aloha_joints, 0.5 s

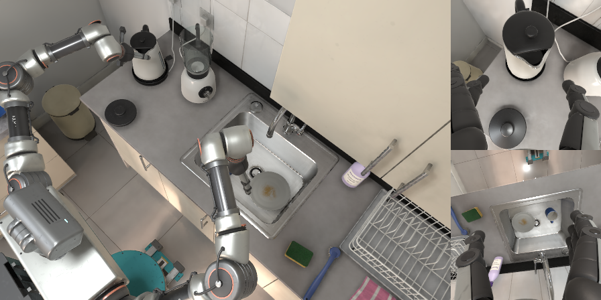R joints 130 25 -101 87 126 -98 -29, 580 -149 392, 0 0 -100, 0 100 0, 126, tips 0 -75 145, 23 74 147, 0 74 147, -23 74 147. L joints 127 63 -123 79 -103 69 -38, 670 570 259, 50 35 -79, 58 -82 0, 116, tips 0 68 146, 23 -99 133, 0 -66 147, -23 -103 129. Torso joints 732. Base. Camera 251 -422 1441, 32 30 -90, 74 -67 4
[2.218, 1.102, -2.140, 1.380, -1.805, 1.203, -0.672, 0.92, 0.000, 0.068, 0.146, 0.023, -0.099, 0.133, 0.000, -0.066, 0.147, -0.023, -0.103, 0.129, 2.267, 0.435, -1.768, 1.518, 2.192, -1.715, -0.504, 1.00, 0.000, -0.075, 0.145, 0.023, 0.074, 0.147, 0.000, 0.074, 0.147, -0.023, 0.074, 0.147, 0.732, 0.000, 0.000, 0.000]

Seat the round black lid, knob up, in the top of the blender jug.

[2.343, 1.298, -2.143, 1.882, -2.030, 1.469, -0.298, 0.65, 0.000, 0.055, 0.144, 0.023, -0.102, 0.129, 0.000, -0.043, 0.146, -0.023, -0.102, 0.129, 2.267, 0.435, -1.768, 1.518, 2.191, -1.715, -0.504, 1.00, 0.000, -0.075, 0.145, 0.023, 0.074, 0.147, 0.000, 0.074, 0.147, -0.023, 0.074, 0.147, 0.732, 0.000, 0.000, 0.000]
